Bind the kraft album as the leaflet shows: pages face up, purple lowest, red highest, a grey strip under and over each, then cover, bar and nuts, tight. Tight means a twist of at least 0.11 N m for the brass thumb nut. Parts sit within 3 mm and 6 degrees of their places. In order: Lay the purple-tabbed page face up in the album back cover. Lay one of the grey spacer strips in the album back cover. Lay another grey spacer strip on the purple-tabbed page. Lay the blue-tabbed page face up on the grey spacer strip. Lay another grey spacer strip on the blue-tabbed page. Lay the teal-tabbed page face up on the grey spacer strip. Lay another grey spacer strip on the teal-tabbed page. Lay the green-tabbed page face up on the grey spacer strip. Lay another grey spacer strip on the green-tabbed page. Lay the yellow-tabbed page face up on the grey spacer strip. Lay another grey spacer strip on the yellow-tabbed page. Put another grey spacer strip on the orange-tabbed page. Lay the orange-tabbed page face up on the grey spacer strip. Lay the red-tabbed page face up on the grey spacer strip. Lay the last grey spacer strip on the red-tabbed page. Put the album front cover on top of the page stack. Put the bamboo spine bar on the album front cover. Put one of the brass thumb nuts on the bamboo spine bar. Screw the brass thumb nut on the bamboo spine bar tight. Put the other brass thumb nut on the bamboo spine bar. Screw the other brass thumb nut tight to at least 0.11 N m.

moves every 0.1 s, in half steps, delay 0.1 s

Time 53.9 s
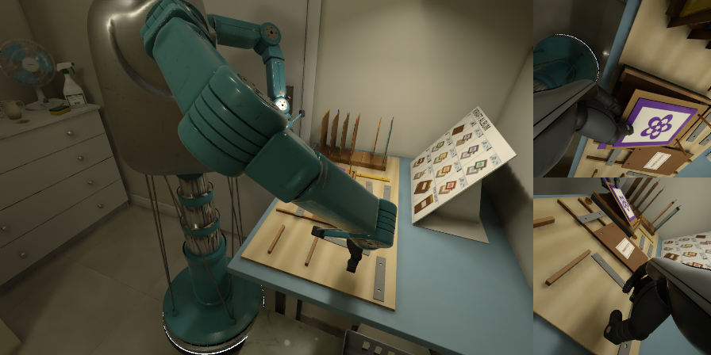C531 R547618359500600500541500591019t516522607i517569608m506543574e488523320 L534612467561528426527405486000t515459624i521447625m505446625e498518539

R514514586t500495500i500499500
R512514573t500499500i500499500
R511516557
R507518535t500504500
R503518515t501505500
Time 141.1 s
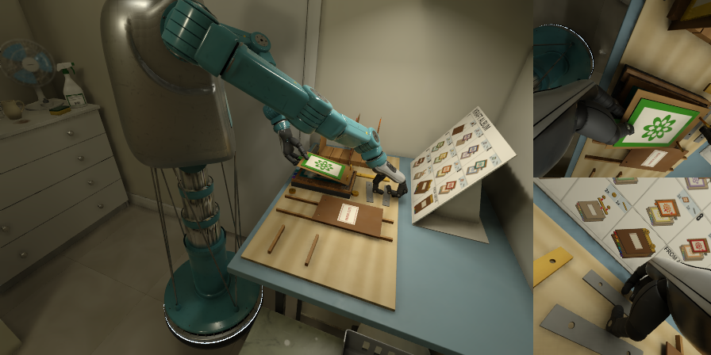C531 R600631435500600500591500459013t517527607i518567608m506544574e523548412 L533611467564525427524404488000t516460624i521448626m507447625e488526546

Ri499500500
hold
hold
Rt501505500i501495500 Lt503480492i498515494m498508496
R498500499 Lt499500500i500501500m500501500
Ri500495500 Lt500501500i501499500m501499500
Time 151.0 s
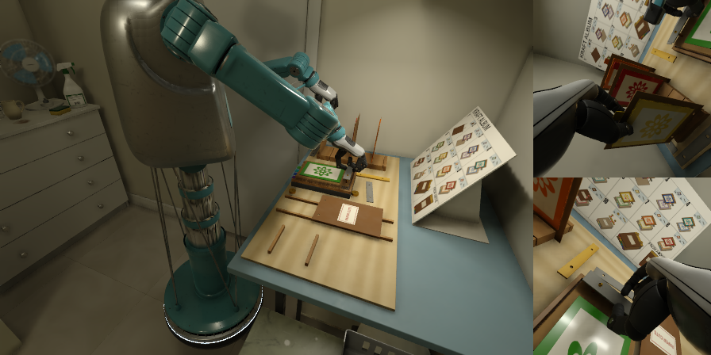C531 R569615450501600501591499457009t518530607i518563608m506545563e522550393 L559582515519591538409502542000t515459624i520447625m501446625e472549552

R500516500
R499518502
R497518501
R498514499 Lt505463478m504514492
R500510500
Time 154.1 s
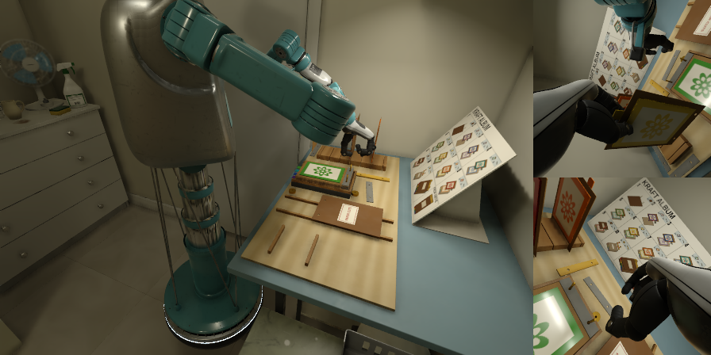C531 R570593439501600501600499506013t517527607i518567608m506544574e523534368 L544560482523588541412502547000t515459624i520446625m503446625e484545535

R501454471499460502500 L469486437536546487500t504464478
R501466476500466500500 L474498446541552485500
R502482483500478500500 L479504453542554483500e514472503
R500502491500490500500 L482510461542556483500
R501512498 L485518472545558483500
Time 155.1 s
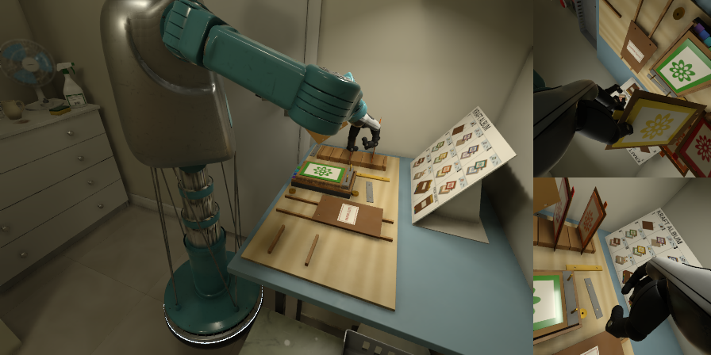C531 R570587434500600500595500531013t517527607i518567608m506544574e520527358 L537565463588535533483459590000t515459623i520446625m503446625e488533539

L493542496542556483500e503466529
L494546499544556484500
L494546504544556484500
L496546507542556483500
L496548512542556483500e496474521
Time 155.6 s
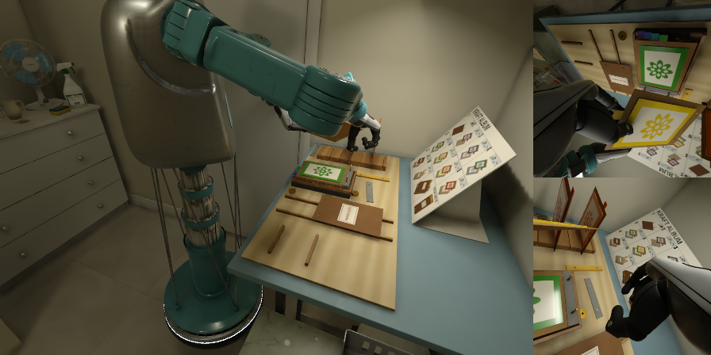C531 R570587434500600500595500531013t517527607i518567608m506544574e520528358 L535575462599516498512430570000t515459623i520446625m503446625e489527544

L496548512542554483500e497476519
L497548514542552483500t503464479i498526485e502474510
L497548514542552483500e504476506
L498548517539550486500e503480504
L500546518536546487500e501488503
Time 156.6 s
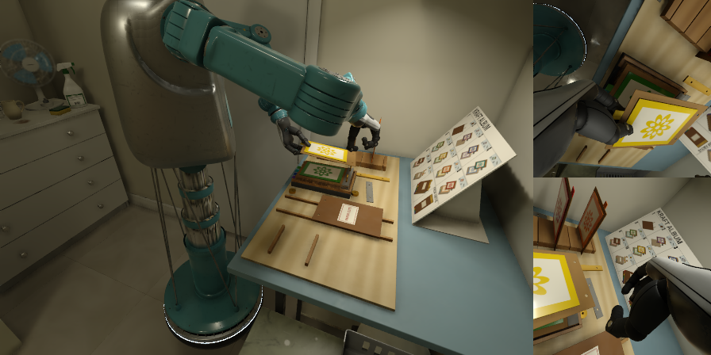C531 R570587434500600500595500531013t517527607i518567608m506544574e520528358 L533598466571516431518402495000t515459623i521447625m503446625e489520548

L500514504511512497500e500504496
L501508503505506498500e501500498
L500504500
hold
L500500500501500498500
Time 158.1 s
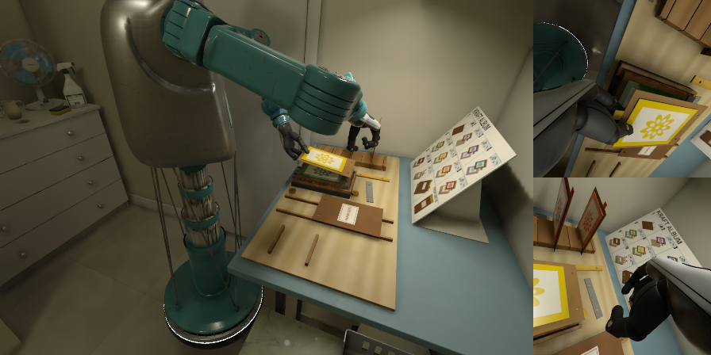C531 R570587434500600500595500531013t517527607i518567608m506544574e520527358 L533605467564520426518402489000t515459623i521447625m503446625e488524548

L500506500
L500504500
L499504502
hold
L500502500
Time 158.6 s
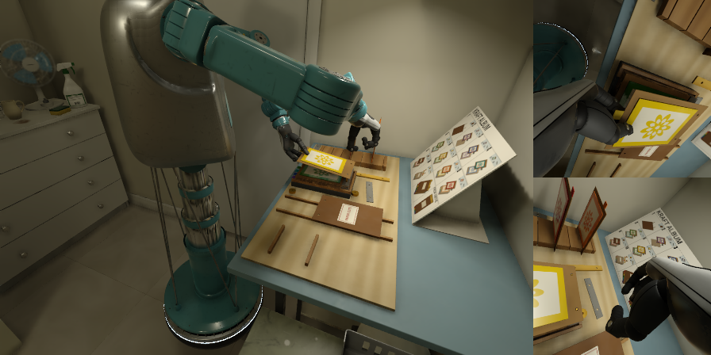C531 R570587434500600500595500531013t517527607i518567608m506544574e520527358 L533606467564520426518402489000t515459623i521447625m503446625e487525548

L499502497
hold
L501502498
L502500501
L501502503
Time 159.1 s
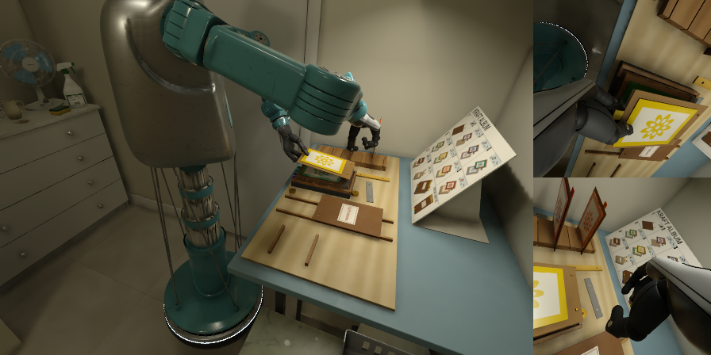C531 R570587434500600500595500531013t517527607i518567608m506544574e520527358 L533606467564520426518402489000t515459623i521447625m503446625e487525548

L501506503
L500508500
L498506499
hold
L500500500
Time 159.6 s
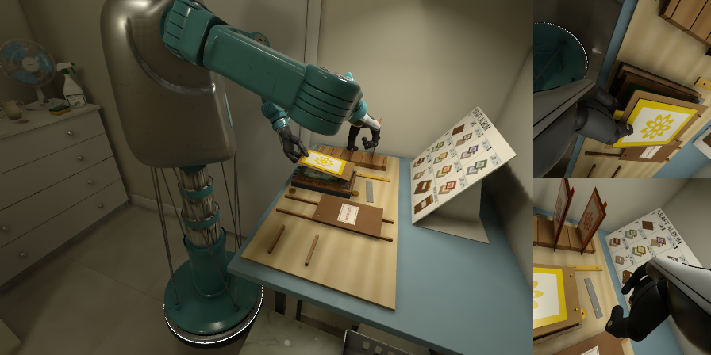C531 R570587434500600500595500531013t517527607i518567608m506544574e520527358 L533608467564520426518402489000t515459623i521447625m503446625e487526548

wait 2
L500502500
L500504500501502503500
L500508500502502505500e505496494
L500508500504500506500e506496492
L502508501504500506500i498527485m502515492e504498493
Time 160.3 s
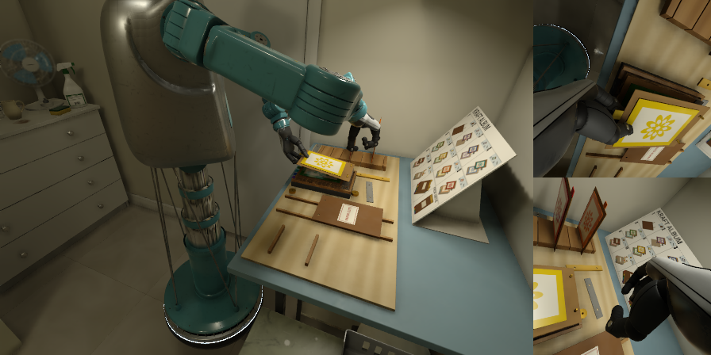C531 R570587434500600500595500531013t517527607i518567608m506544574e520528358 L533609467563523426521403488000t515459623i521447625m503446625e488526547

hold
L500502500501500503500
hold
hold
Lt502472486i499521489m501511494
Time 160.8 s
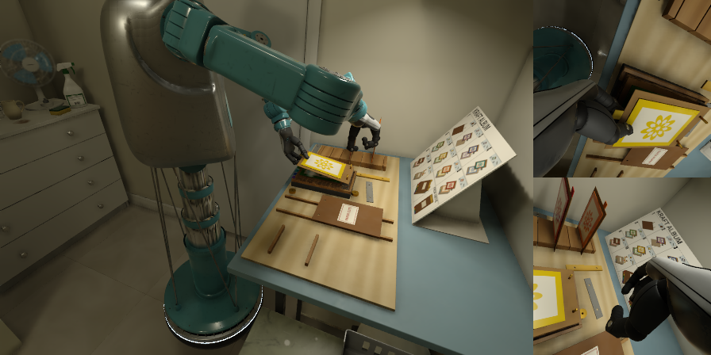C531 R570587434500600500595500531013t517527607i518567608m506544574e520527358 L533610467562525426523404487000t514459623i520447625m504446625e488525546

Lt500490496i500507497m500504498
Lt500501500i500499500m499500500
Lt500501500m499499500
Lt500501500i499498500m500498500
Lt500501500i499498500m500498500
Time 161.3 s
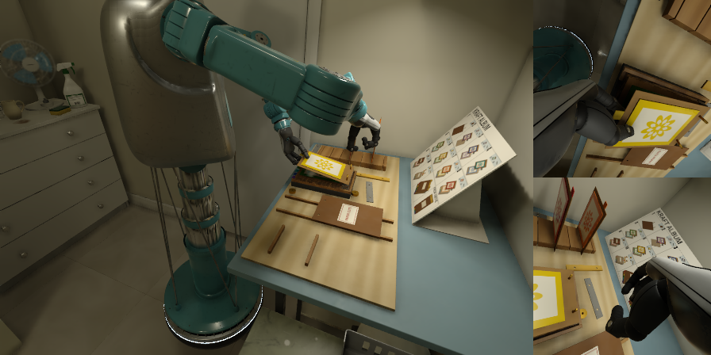C531 R570587434500600500595500531013t517527607i518567608m506544574e520527358 L533610467562525426523404487002t515462624i521445625m504444626e489525546

Lt500505500i500494500m500494500
Lt500506500
hold
Li501499500m500499500
hold
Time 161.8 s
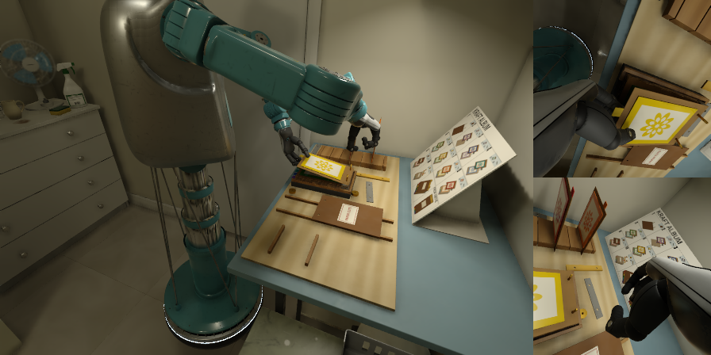C531 R570587434500600500595500531013t517527607i518567608m506544574e520527358 L533610467562525426523404487015t515468624i521438625m504438626e488525546

L500500500502500501500
L500500500504500502500e505496496
L498500499506500505500e510486489
L498500499509502509500e515476479
L498500499512502511500
L496502498515502514500e525454461
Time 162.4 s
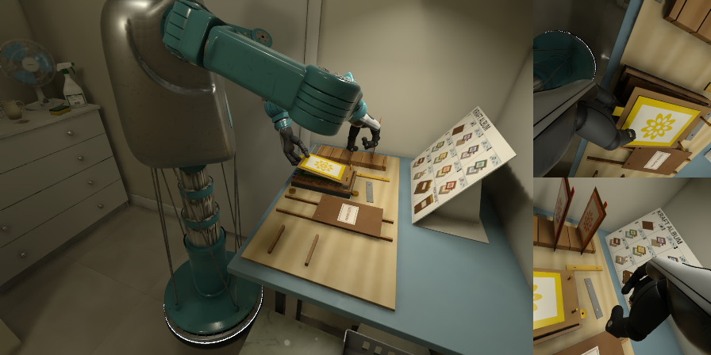C531 R570587434500600500595500531013t517527607i518567608m506544574e520527358 L533610467561530427526405483015t515468624i521438625m504438626e490522544

L493502501517502515500
L489502503516502513500e518458460
L483500507512502511500e508474480
R497500501 L477502510510500507500e501490498
L470498514504500505500e492508525
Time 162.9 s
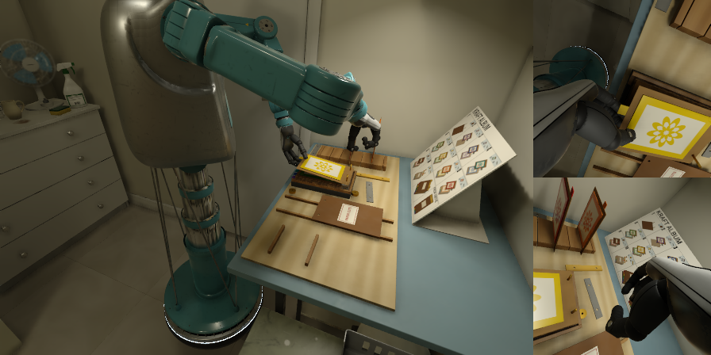C531 R570587434500600500595500531013t517527607i518567608m506544574e520527358 L529611468555547431537412470015t515468624i521438625m504438626e495512535

L463490515e482520549
L456466520497496501500e471510573
L460446522494490504500e465506577
L486452513484468510500e465516563
L513472505473448518500e471530544
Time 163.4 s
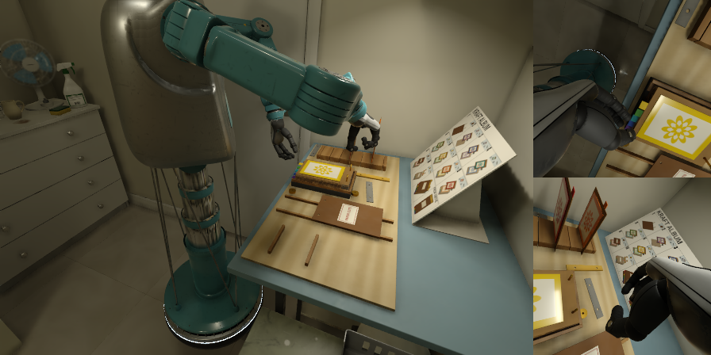C531 R570587434500600500595500531013t517527607i518567608m506544574e520528358 L521605473556548433540413471015t515468624i521438625m504438626e490514548

L527484500466436523500e473542531
L530488502466434523500e472546528
L529488506466434523500e469550525
L526490511466434523500
L522490514466434523500
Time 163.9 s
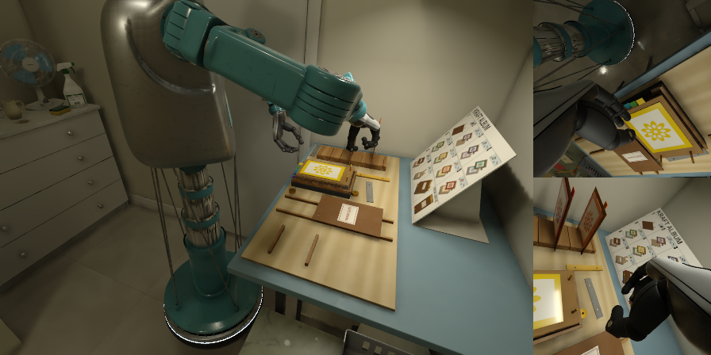C531 R570587434500600500595500531013t517527607i518567608m506544574e520528358 L527600475578545457558421522015t515468624i521438625m504438626e482524557

L520490515466434523500
L519488516466432523500
L517488520466432523500
L516490522466432523500
L515490523467434521500
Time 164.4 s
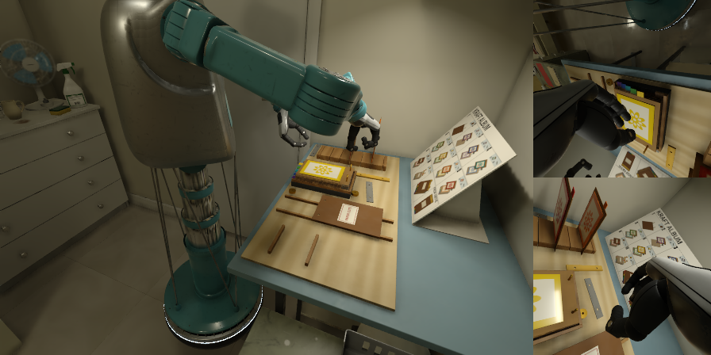C531 R570587434500600500595500531013t517527607i518567608m506544574e520528358 L532597480583555492542448574015t515468624i521438625m504438626e473537561

L516490526467434521500
L515492528467434521500
L514492530466432523500
L515492532466432523500
L514494534467434521500
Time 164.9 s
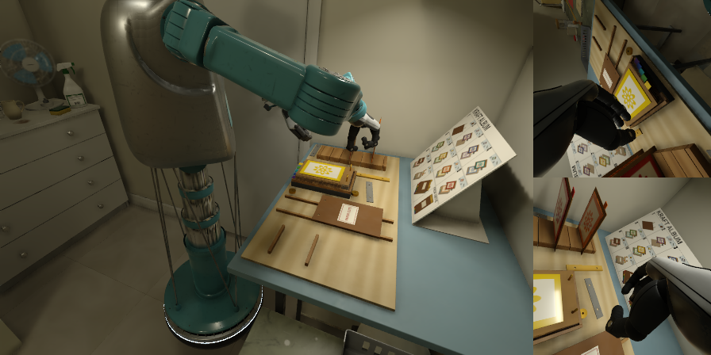C531 R570587434500600500595500531013t517527607i518567608m506544574e520528358 L536595489563575520490482598015t515468624i521438625m504438626e464549561

L513496536467434521500
L510496537467434521500
L507496539467434521500
L492496546468438522500
L475498553471442521500
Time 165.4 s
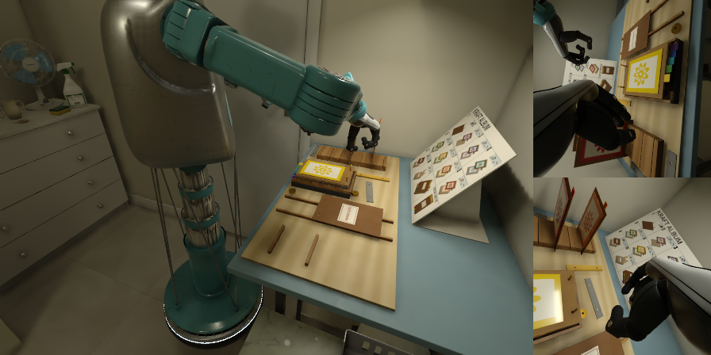C531 R570587434500600500595500531013t517527607i518567608m506544574e520528358 L537595498535590524442501581015t515468624i521438625m504438626e459555559

L452498559476450517500
L435500561477456513500
L427500564479460514500
L425500563482462513500
L426500561482464513500
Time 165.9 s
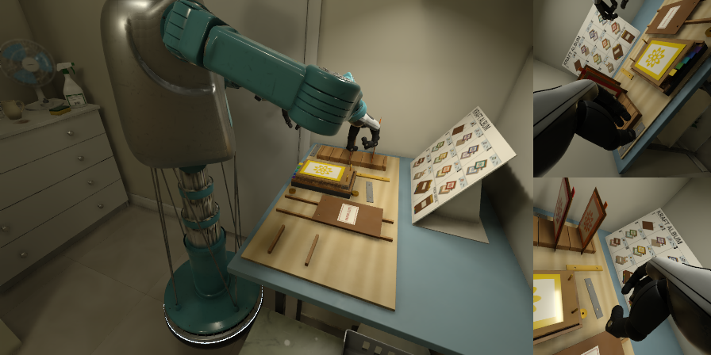C531 R570587434500600500595500531013t517527607i518567608m506544574e520528358 L522595514510599511410505544015t515468624i521438625m504438626e439556569

L428502557483466511500
L442510547486472511500
L458520533491480509500
L480524517495490504500
L492522507
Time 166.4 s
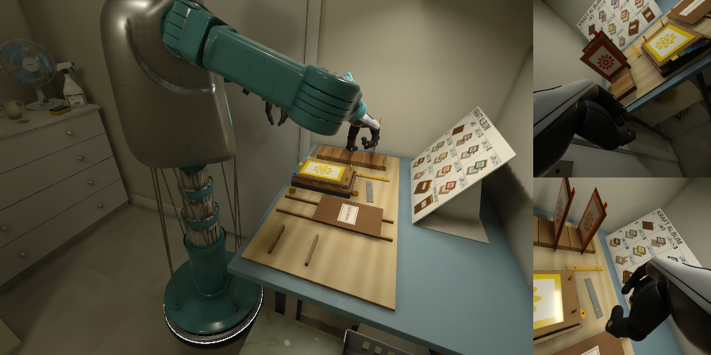C531 R570587434500600500595500531013t517527607i518567608m506544574e520528358 L507597526500600500402500520015t515468624i521438625m504438626e424551575

L499514502
L500506500
hold
hold
B498503503
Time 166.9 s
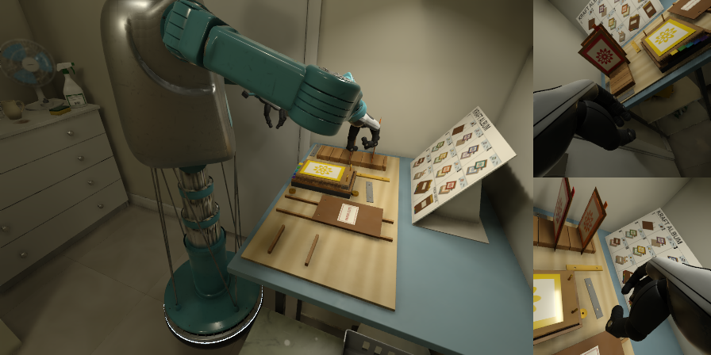C531 R570587434500600500595500531013t517527607i518567608m506544574e520528358 L506600526500600500402500520015t515468624i521438625m504438626e424552575

B491512511
B482525522
B474536533
B469542540
B467544542
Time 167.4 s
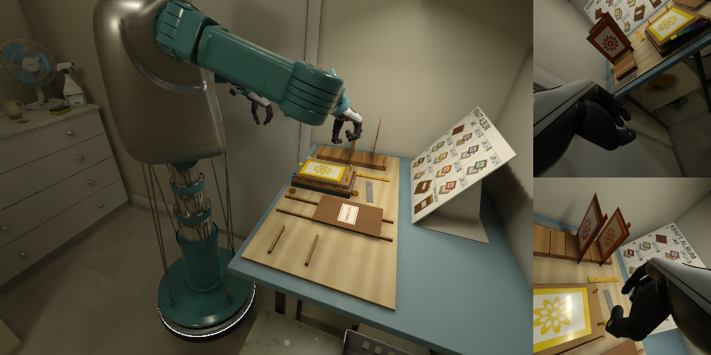C531 R559587453500600500592500538013t517527607i518567608m506544574e516528370 L489600540500600500401500512015t515468624i521438625m504438626e407552580

B469542539
B475535533
B482525523
B491512512
hold
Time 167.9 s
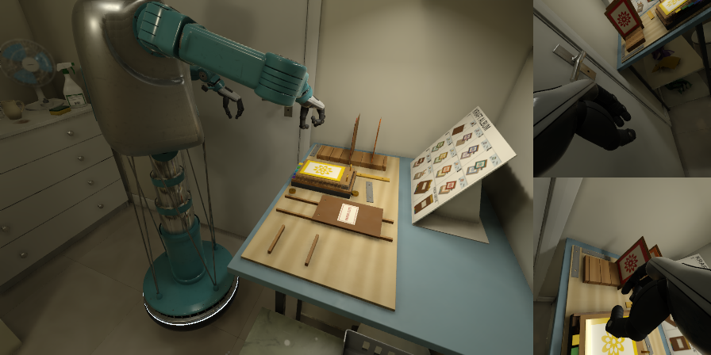C531 R538587482501600500587500549013t517527607i518567608m506544574e505528398 L457600560501600500400501500015t515468624i521438625m504438626e367552590

hold
hold
hold
hold
hold
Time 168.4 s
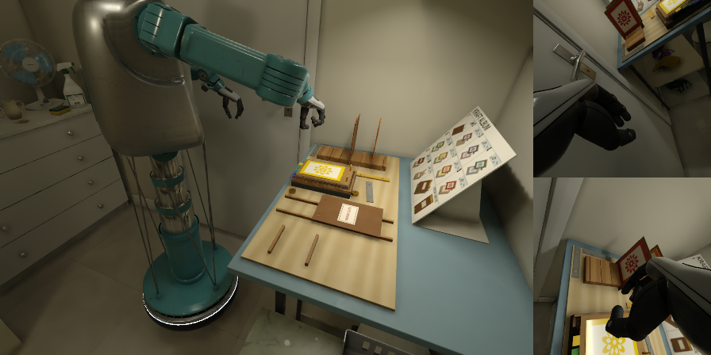C531 R539587481500600500587500549013t517527607i518567608m506544574e505528397 L458600559500600500400500500015t515468624i521438625m504438626e368552590

hold
hold
hold
R500502500 L500502500
R500514500e492536498 L500514500e498520495
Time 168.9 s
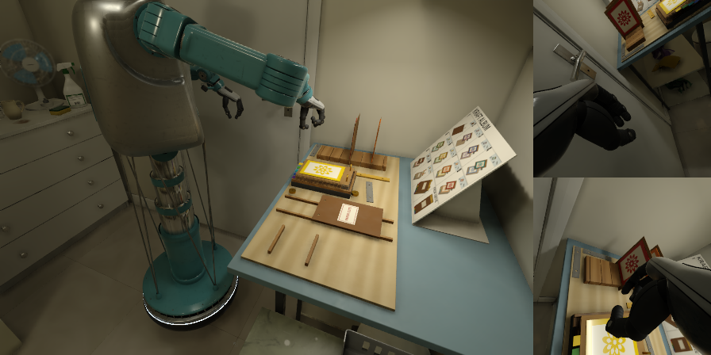C531 R539587481500600500587500549013t517527607i518567608m506544574e505528397 L458600559500600500400500500015t515468624i521438625m504438626e368552590

R500532500e487572498 L500532500e497542492
R498550499e485592499 L500548500e497558489
R502554501e484592501 L502552501e497560489
R502554501e485588503 L500554500e497558489
R500546500e487580503 L498546499e499554493
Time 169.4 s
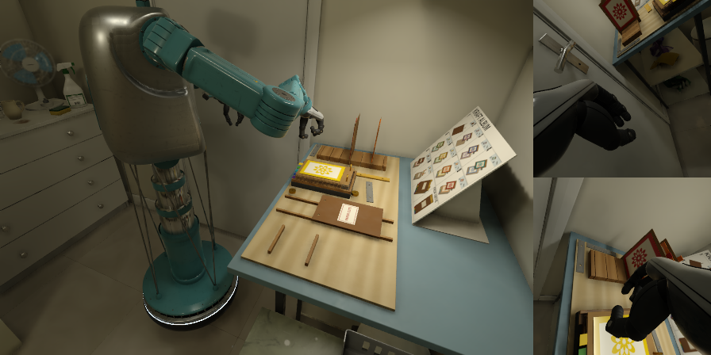C531 R539598481500600500587500549013t517527607i518567608m506544574e502544397 L458610559500600500400500500015t515468624i521438625m504438626e367562588

R500538500e489576503 L500538500e500552496
R500526500e491572504 L500526500e501548498
Re488552505 L500512500e499530497
hold
hold
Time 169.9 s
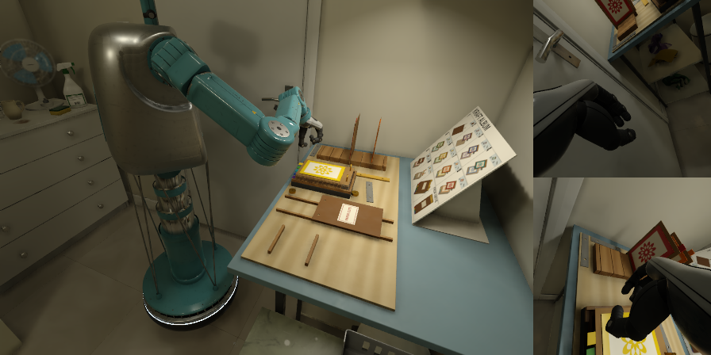C531 R539604481500600501587500549013t517527607i518567608m506544574e499563398 L458617559500600500400500500015t515468624i521438625m504438626e367574587

hold
hold
R499502502
R497504505500502500500
R493506514500504500500
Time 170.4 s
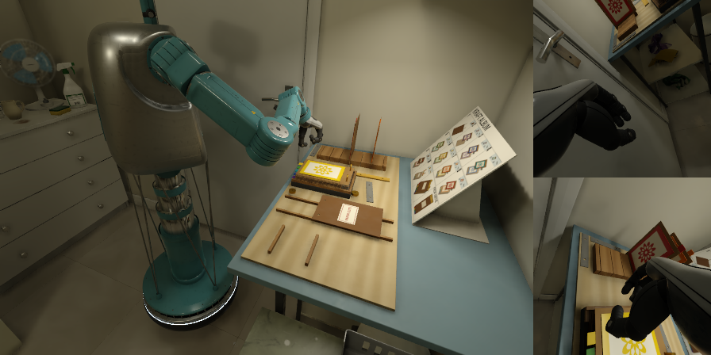C531 R539605482500600500587500549013t517527607i518567608m506544574e499563399 L458617559500600500400500500015t515468624i521438625m504438626e367574586

R488510528500510500500
R483514543500514500500
R474522559500518500500
R468526571500522500500
R465530581500526500500
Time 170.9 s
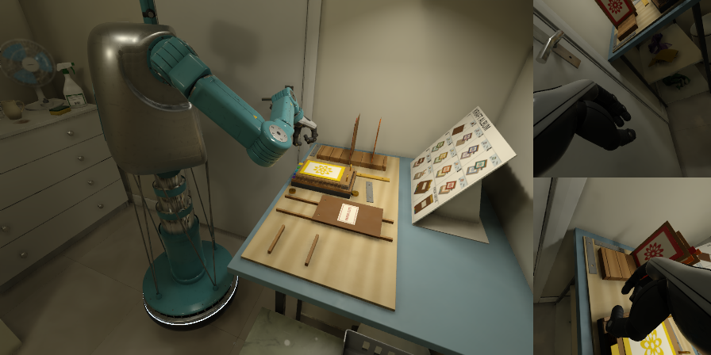C531 R533609494500600501593500536013t517527607i518567608m506544574e498572413 L458617559500600500400500500015t515468624i521438625m504438626e367574586

R463532585498528499500
R464530583498528499500
R467528577500526500500
R472526564500520500500e480510578
R478524547500514500500
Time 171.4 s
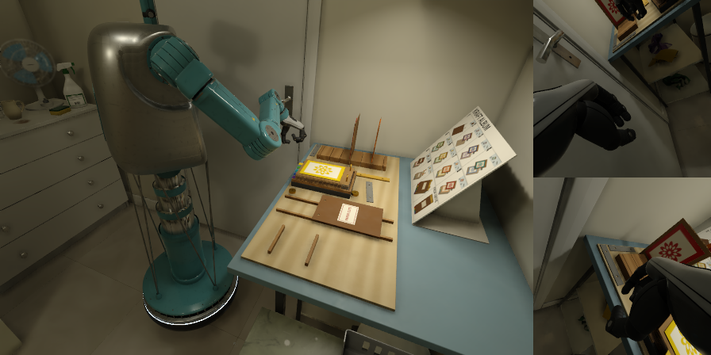C531 R525616513499600500599501515013t517527607i518567608m506544574e494578434 L458617559500600500400500500015t515468624i521438625m504438626e367574586

R489522526501508498500
R495520509
R500514500500500500500
hold
hold
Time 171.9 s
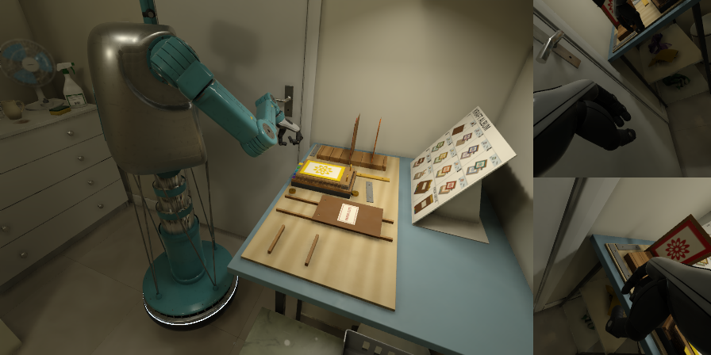C531 R523621517500600500599500510013t517527607i518567608m506544574e491580442 L458617559500600500400500500015t515468624i521438625m504438626e367574586

hold
Rt504502501i499503502m500500501
Rt525515502i499517509m499499515
Rt543533495i501551505m497529545
Rt542549481i504562493m497582543
Rt521555470i508554479m499601512
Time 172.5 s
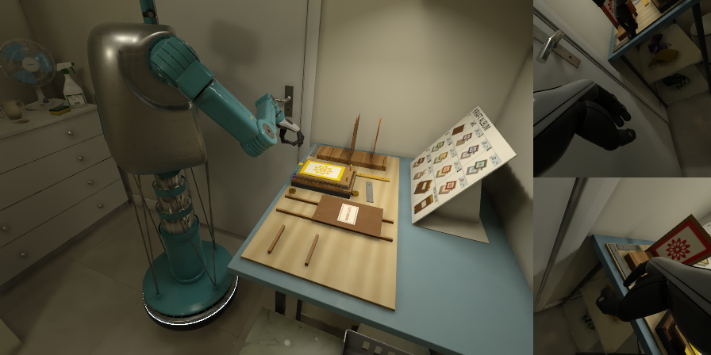C531 R523621517500600500599500511024t561557604i518616615m503575623e491580442 L458617559500600500400500500015t515468624i521438625m504438626e367574586

Rt495548469i508523486m501573484
Rt488528481i506508492m501529483
Rt491510494i503503496m501510491
Rt494502501m500507493
R500504500t496501501
